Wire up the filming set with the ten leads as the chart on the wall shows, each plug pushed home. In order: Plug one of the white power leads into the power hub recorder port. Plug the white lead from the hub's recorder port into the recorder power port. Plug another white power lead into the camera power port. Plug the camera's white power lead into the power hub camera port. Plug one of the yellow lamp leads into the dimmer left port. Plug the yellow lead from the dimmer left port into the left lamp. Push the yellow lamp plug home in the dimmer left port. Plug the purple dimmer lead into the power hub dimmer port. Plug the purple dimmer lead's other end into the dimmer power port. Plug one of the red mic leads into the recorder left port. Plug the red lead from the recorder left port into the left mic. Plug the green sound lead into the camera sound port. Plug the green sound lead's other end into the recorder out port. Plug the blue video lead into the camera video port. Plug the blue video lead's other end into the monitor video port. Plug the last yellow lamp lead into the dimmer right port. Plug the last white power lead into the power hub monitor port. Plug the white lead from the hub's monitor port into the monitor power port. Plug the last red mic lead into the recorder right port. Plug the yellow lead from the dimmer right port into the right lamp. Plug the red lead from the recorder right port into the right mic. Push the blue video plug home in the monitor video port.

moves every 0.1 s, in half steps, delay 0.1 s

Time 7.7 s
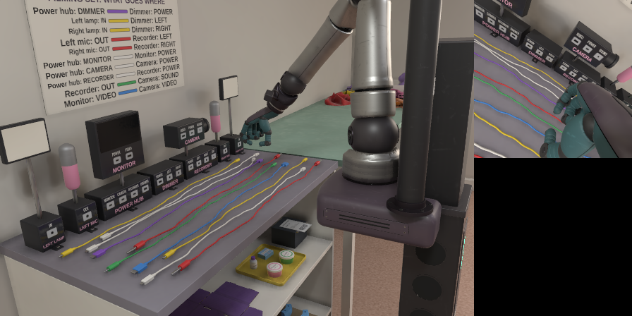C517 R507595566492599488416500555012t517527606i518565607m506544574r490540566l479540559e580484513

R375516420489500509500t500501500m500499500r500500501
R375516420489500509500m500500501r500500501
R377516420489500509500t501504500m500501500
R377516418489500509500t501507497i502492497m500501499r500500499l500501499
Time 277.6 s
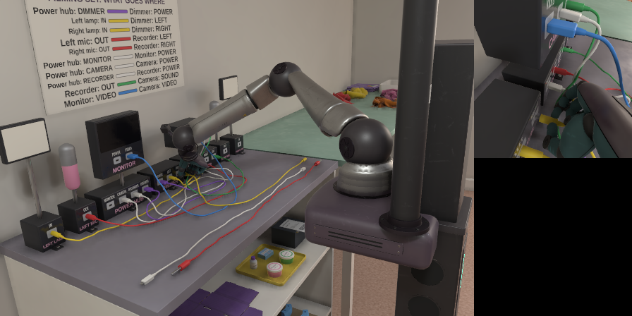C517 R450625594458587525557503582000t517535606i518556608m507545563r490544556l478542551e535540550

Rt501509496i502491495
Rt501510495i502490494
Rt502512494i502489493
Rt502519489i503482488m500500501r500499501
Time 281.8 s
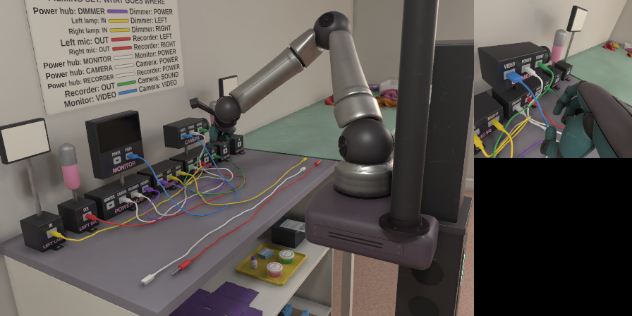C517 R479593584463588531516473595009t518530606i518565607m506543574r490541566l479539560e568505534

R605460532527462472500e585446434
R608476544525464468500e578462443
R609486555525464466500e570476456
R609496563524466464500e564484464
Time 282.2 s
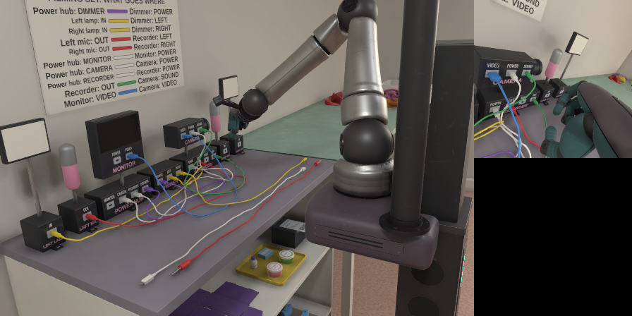C517 R495588590471588536491460591009t518530606i518565607m506543574r490541566l479539560e580498525

R608500567522468462500e559490471
R608504567520470460500
R608506567518470458500
R608512565514472457500
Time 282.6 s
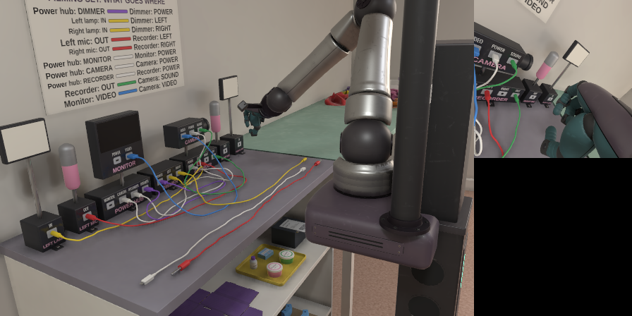C517 R512588600483589542467455583009t518530606i518565607m506543574r490541566l479539560e588496520

R607518562512474455500
R605528556509476453500
R604536550507476452500
R601546540503476452500
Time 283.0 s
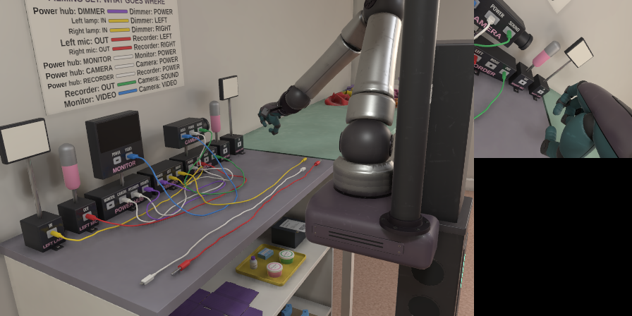C517 R529592610499589545445462574009t518530606i518565607m506543574r490541566l479539560e592497519

R597556533501476452500
R592566525499476450500
R584574520497476449500
R575580515495478451500
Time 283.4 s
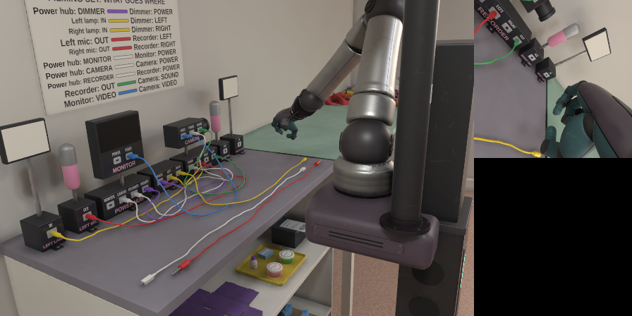C517 R545601614517587546428479566009t518530606i518565607m506543574r490541566l479539560e593499522

R567586512494478453500
R557598509492480457500e477534552
R545606508493482463500e482546561
R530604503494488475500e492552562
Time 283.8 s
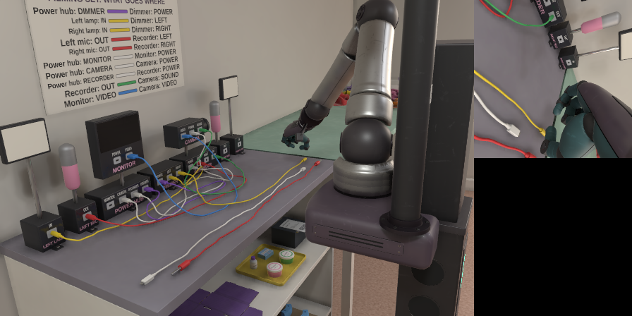C517 R555616616532583545418500558009t518530606i518565607m506543574r490541566l479539560e590503530

R518588502
R508558499
hold
hold
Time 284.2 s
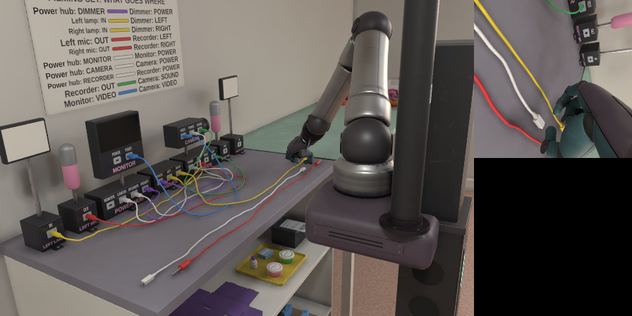C517 R557627617535582545417505555009t518530606i518565607m506543574r490541566l479539560e590510536

hold
hold
R500512496
R500522496
R500530496
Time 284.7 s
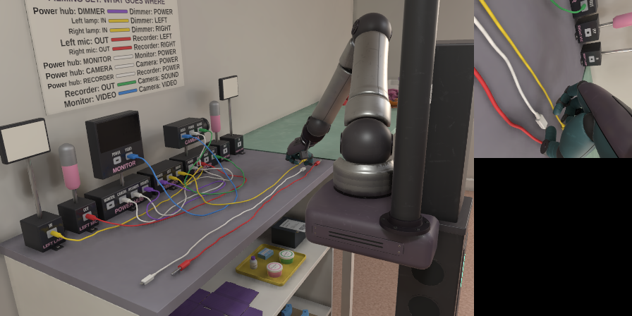C517 R557628617535582545417505555009t518530606i518565607m506543574r490541566l479539560e591511537

R500530496502502500500t500505500i500495500
R500524498
R498518498
Ri501495500
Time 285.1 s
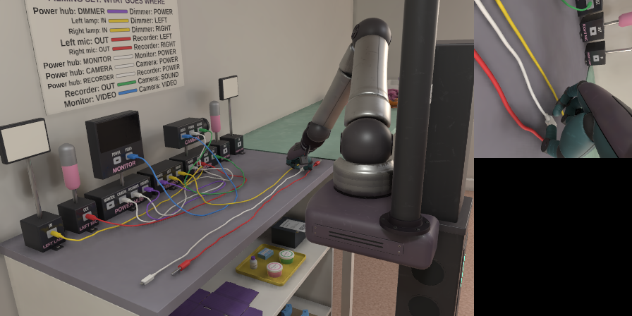C517 R557633616535582545417505556003t518534606i518561608m506543574r490541566l479539560e591514540

R500504498t500496500
Rt501501498i501497498m500500499r500500499l500500499
Rt501508496i501493496m500500497r500500497l500500498
Rt502514493i502490494l501500497
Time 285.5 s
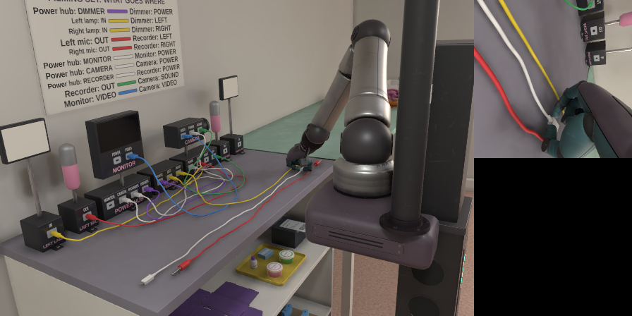C517 R557633617535582546417504556003t518533605i519558607m506543573r490540565l479539559e591514540

Rt501512495m500500497r500500497
R500500496t501513494i502488494m500500497r500500497l501500497
R500482496m500500497r500500497
R500458496500498498500m500500497r500500497l500500498
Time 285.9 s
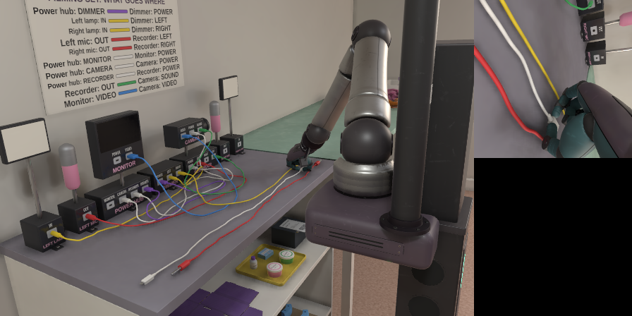C517 R557633617535582546417504556002t518534606i518558607m506543569r490540561l480539556e591514540

R495420493500492498500t501511494i502489494m500500497r500500497l500500498
R487390489500484500500t500507496i501493496m500500497l500500498
R472370479500476500500t500505497i501494497m500500497r500501497l500501498
R457366468500472500500
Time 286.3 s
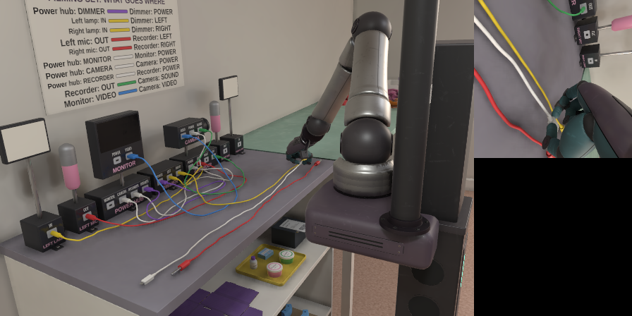C517 R556622616534582547415505552002t518534606i518558608m506543565r491540558l479539553e591505531

R438372454500468500500t501507497i502493497m500501498l500501499
R421384442498466500500t501508496i502492496r499501499l500501499
R408404429498466500500t501510496i502490495m500501499
R397422418500466500500t501511495i501489494r499502499l500501499
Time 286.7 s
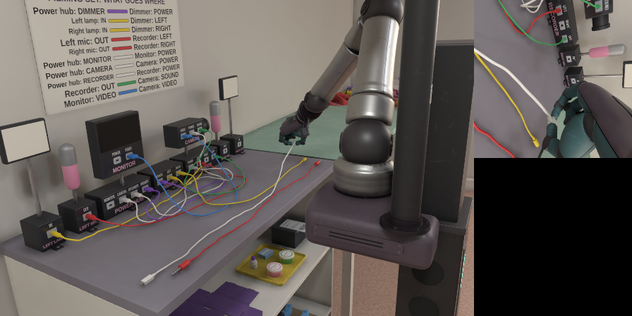C517 R546602610525582552407505537002t518534606i519558608m506544563r490541556l479541551e591496518

R392444407500466500500t501512494i501488493
R389460401500466500500i502489493
R387474397498466500500i503488492
R387484395498464500500t501511494i502489493
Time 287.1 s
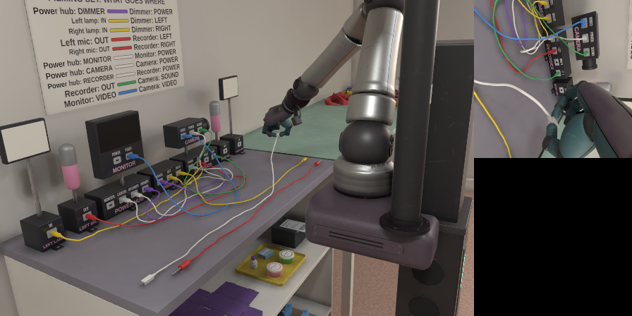C517 R529593596516581556402505520002t518534606i519558608m506545563r490543556l478541551e589491510

R387488395500464500500t501509495i499490494
R387490395500464500500t501505498i498494497l500501500
R388490393500466500500i501495497
R388490393500466500500
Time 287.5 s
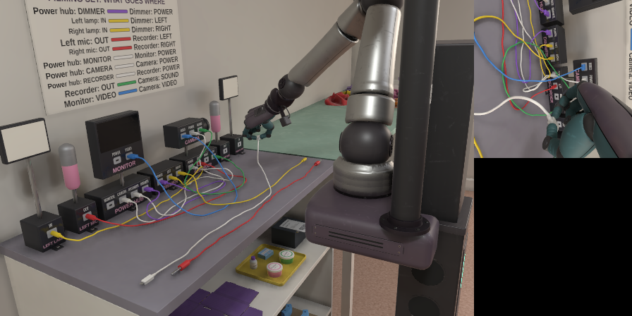C517 R510591580505582558400506501002t518534606i518558608m506545563r490543556l478542551e585489508

R388492393500466500500
R388492393500466502500
R388492393498466502500
R388492393498466502500
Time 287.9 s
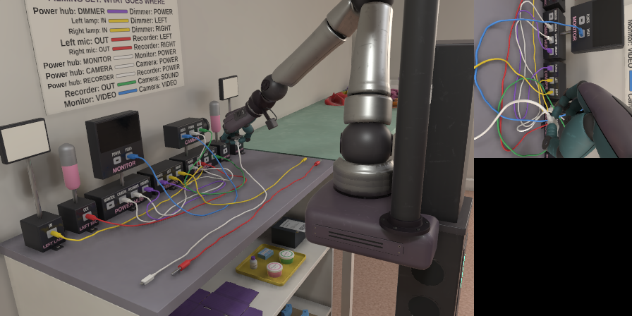C517 R492590564495581558402506483002t518534606i518558608m506545563r490543556l478542551e578488507

R388490393498466500500
R388490393500464500500
R387490395500464500500
R389490395500464500500e434504502
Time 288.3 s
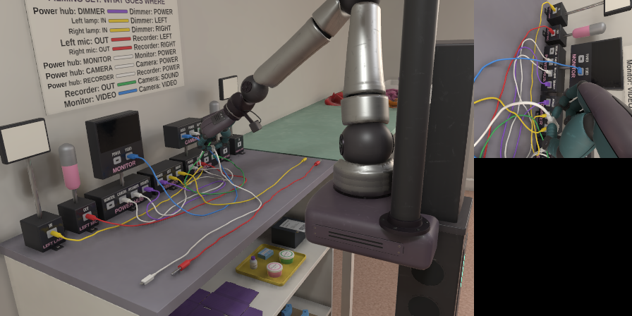C517 R474589548485582555406506465002t518534606i518558608m506545563r490543556l478542551e570488507

R390492393500466500500
R388492393500466502500
R385498397500466502500
R383508404498466502500
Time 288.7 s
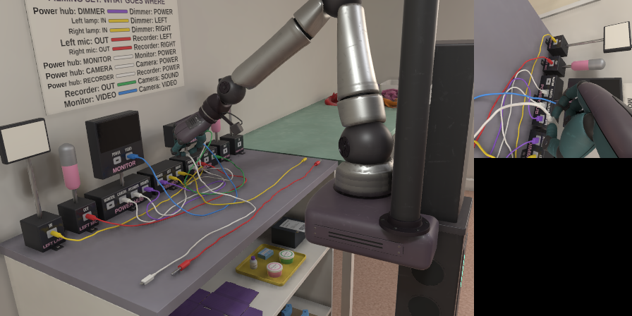C517 R456588532475582552414506449002t518534606i518558608m506545563r490543556l478542551e558489508

R381530420500466500500
R379552440500466500500
R387578467500466500500t501507497i501493496
R394598492500466500500t501508496i502492495
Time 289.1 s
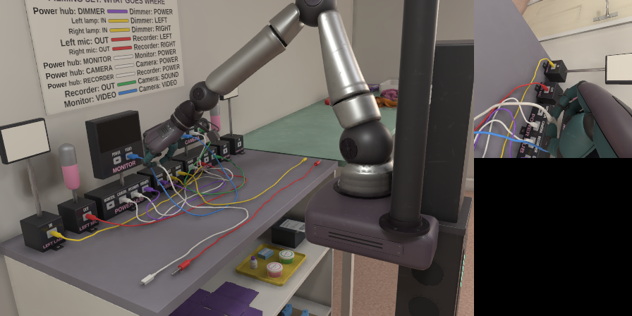C517 R436593520466582546425506434002t518534606i518558608m506545563r490543556l478542551e542497515

R404612515500466502500t501509495i502490494
R413616530500466502500t501511494i502489493
R418616538498470502500t501512494i502488493
R424608541498476502500
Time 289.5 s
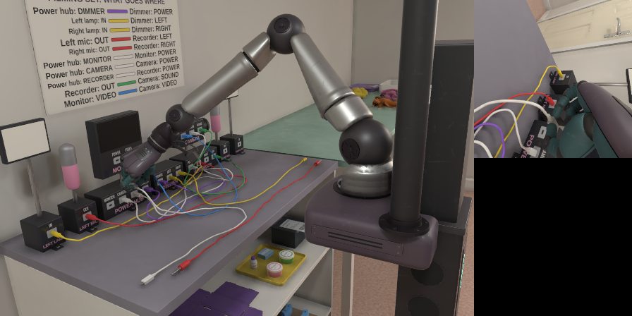C517 R420610521459582539439507421002t518534606i518558607m506545563r490543556l478542551e528517532

R434586538
R447560531500492502500
R466532521
Rt501509496i502491495
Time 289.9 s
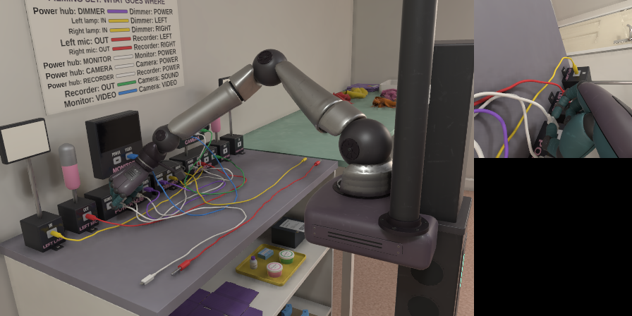C517 R410623527455582535445506416002t518534606i518558608m506545563r490543556l478542551e521533538

R495504506t500505498i501494497
hold
hold
hold
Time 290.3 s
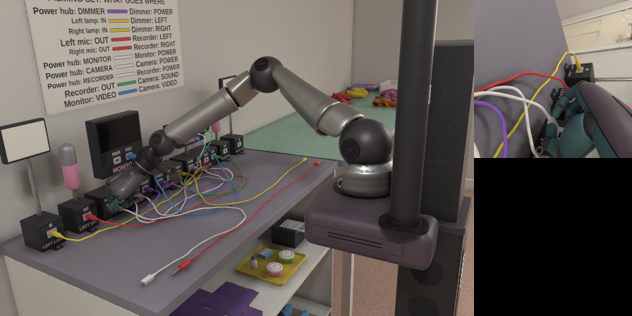C517 R408624528455582535446506416002t518534606i518558608m506545563r490543556l478542551e521535539

hold
hold
R502496500
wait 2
R497496506496494496500
R493494509495488493500
R491494511495486493500
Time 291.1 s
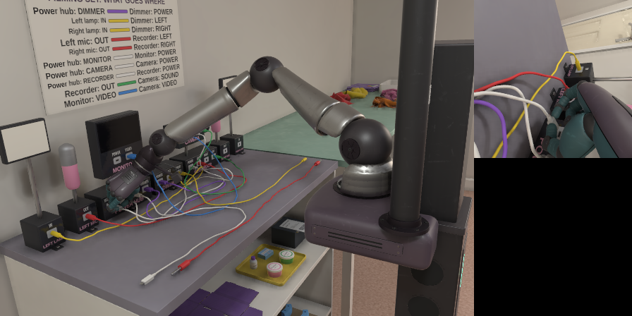C517 R408624528455583534447505416002t518534606i518558608m506545563r490543556l478542551e521536539

R491496511
R491496507
R493498507
hold
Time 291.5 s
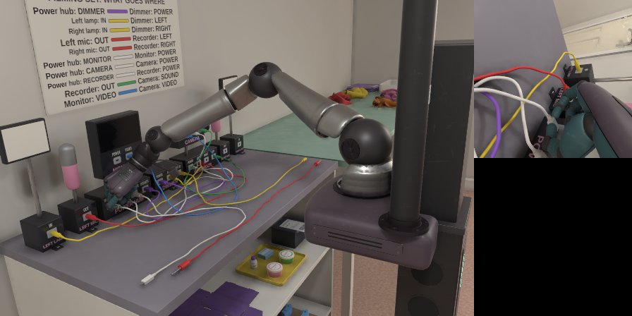C517 R406623530455584530451505413002t518534606i518558608m506545563r490543556l478542551e520539540

Rt500506497
Rt501508496i502492495
R498498502t501509496i502491495
Rt501510495i502490494
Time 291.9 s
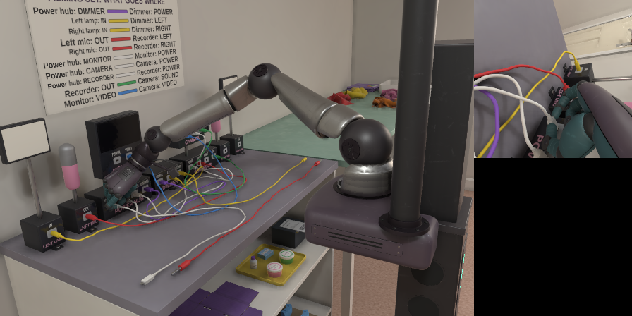C517 R406624530455585530452505413002t518534606i519558607m506545563r490543556l478542551e520539540

Rt501512494i502489493
Rt501516492i503485491l501499500
R500498502t502523485i504479484l501499501
R498498504t502525484i504477483
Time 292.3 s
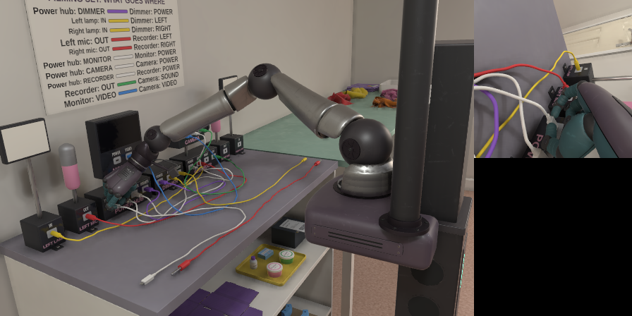C517 R406623530455585530452505413002t519534606i519558607m506545563r490543556l478542551e520539540

R495496510t503526482i506476482
R493496511498502502500
R493498513491502505500
R493498513487502509500
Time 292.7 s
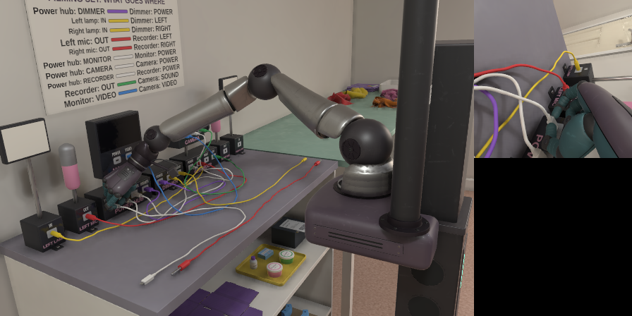C517 R406623530455585529452504413002t519534606i519558607m506545563r490543556l478541551e520540541

R493498513493500505500
R493500511504500498500
R491498509521500490500
R489498509530502485500
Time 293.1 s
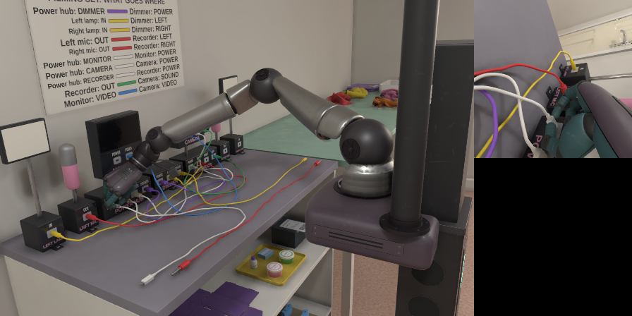C517 R405623530454585526452501412002t520535606i518558607m506545563r490543556l478541551e520541541

R491498509519502490500
R491496511500502502500
R493498513481502512500
R492498517474502518500
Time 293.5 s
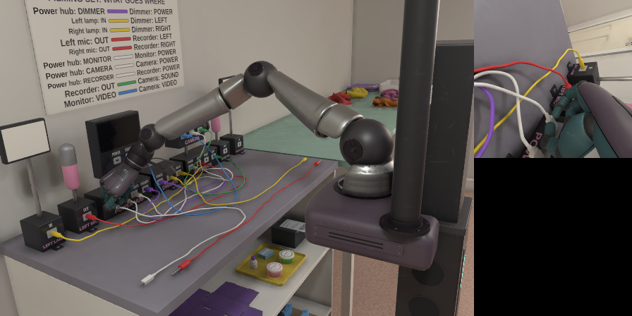C517 R405623530458585533452510413002t521535606i518558607m506545563r490543556l478541551e518539538

R493498515485502513500
R491498515500502502500
R489498513517502494500
R487498513523502488500
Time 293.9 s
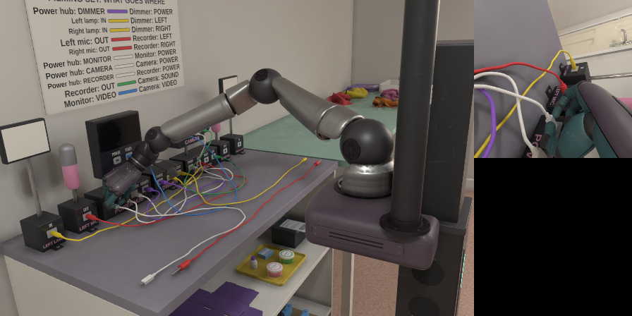C517 R405623530454585526452501412002t521535606i518558608m506545563r490543556l478541551e519542541

R487498513513502493500
R491498513498502502500
hold
R495498514493500507500
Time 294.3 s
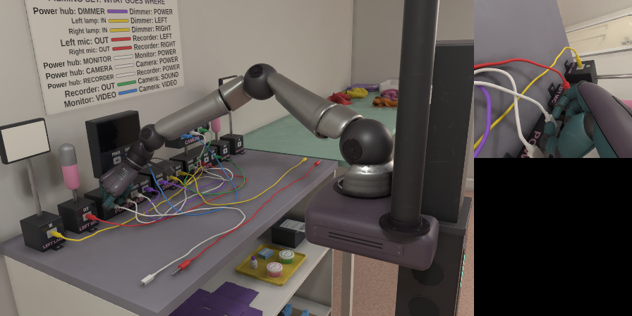C517 R404623531457585531451507413001t522535606i518558608m506545563r490543556l478541551e517540539

hold
hold
hold
hold
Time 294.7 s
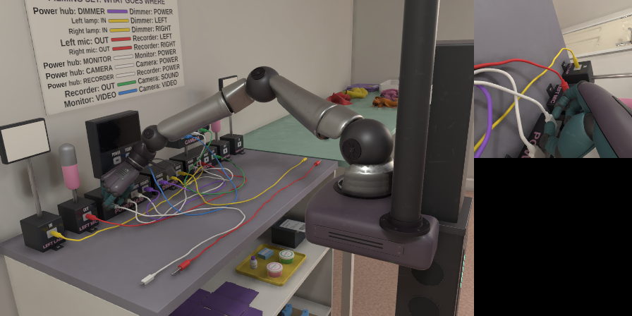C517 R404623531455585529452505412001t522535606i518558608m506545563r490543556l478541551e518541540

R497496506
R502496502t499520487i504481487
R504496500t499507496i501493496
Rt500499500i500501500
Rt500497500i499503500
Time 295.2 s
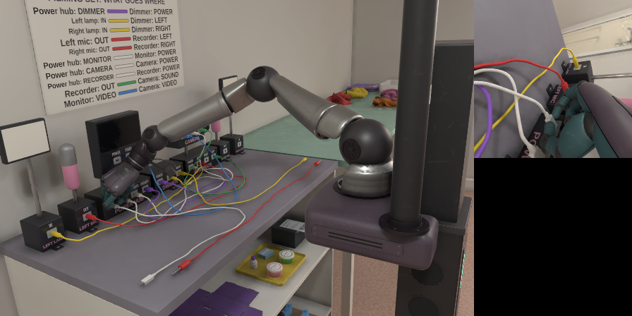C517 R404623531455585529452505413002t522535606i518558608m506545563r490543556l478541551e519541540

Rt500495500i499505500
R502496500
Rm500500501r500499501l500500501
Rt498499501i500501500m500499505r500497503
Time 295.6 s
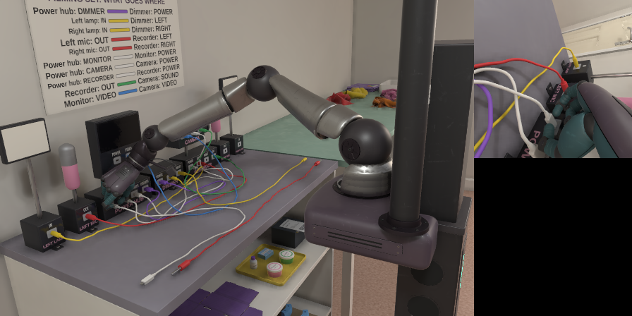C517 R404623531455584529451505413009t522530606i518563608m506545563r490543556l478541551e519540540

Rt497500501m500498507r500498506l501498505
R504494498t497500500m500499507r500499506l500499503
R506490497t498500500m500500506r500500503l501498504
R517476488m500501504r500500502l501499503
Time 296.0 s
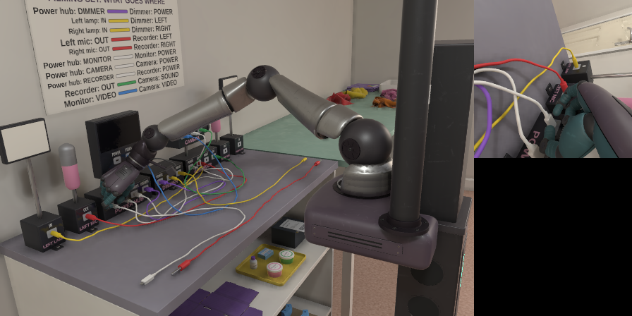C517 R404623531455584529451505413008t519530606i518564608m506543570r490540562l478540555e519540540

R530460479500502500500t499500500r500500502
R550436465496504500500l500500502
R565420454492510497500t500499500i500501500m500500501r500500502
R569414450484520496500t500499500r500500502l500500501
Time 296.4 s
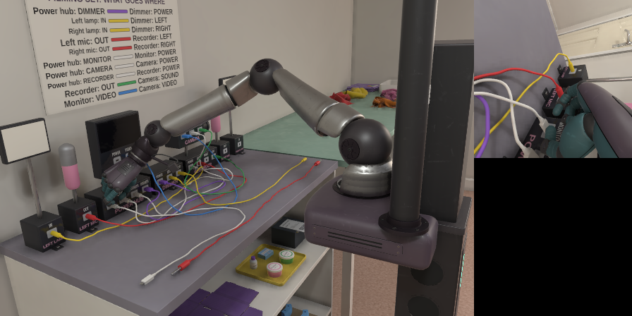C517 R409616528456585529450504413009t518530606i518564608m506544573r490540564l479539558e524531539

R567418450476530496500
R563426454471536493500
R560430458467540493500
R559434453467542493500
